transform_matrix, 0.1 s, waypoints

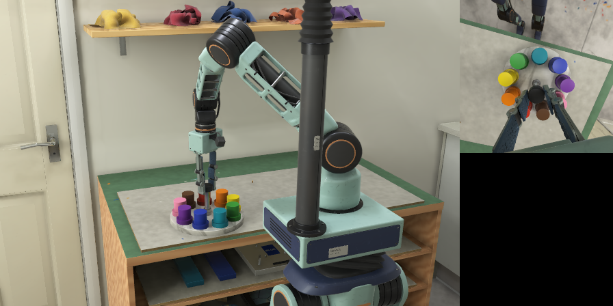R 439 208 987, -1 0 -100, -50 87 0, 36. Base. Camera -1020 667 1607, 89 -33 -32, -35 -94 0
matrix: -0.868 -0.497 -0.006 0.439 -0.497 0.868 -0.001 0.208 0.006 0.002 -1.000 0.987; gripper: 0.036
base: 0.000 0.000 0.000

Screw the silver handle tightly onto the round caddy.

matrix: -0.965 -0.264 0.003 0.441 -0.264 0.965 -0.008 0.208 0.000 -0.008 -1.000 0.987; gripper: 0.024
